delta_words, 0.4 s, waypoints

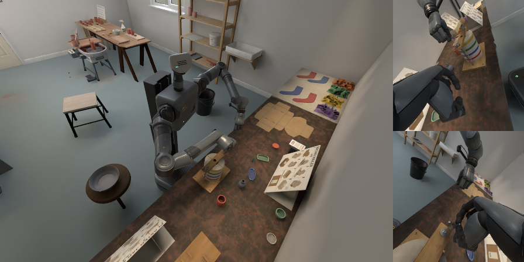R 240 880 689, 1 100 8, 61 -7 79, 0, tips 17 37 108, 24 52 109, 6 44 68, -13 41 60. L 348 920 922, 1 100 -1, 15 1 99, 7, tips 18 -30 108, 25 -63 109, 6 -44 75, -13 -40 66. Base. Camera 1859, 3 72 69, 100 -4 0

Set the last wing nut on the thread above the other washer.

R left 3 down 21 near 2 tipaway 0t501503498i500497498m500500500r500500500 L right 0 open 1t499501500i500500500m500500500r500500500 B500500500
